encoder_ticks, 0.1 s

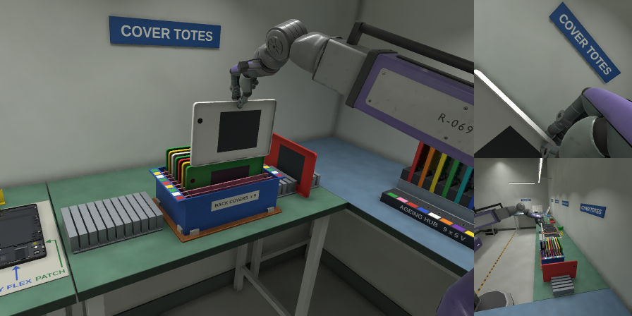R joints -13 103 61 -20 -54 17, 724 105 349, 26 -12 -96, 96 -2 26, 0, tips 15 41 122, 23 54 121, 7 53 123, -8 29 64, -17 31 57. Torso joints 691. Base. Camera 51 597 539, 74 -55 -38, -57 -82 9
1903,3222,61,1817,1432,2239,0,15,41,122,23,54,121,7,53,123,-8,29,64,-17,31,57,691,0,0,2048

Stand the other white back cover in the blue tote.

1904,3218,60,1818,1437,2235,1,16,56,116,22,47,119,6,45,118,-8,29,63,-17,31,58,691,0,0,2048
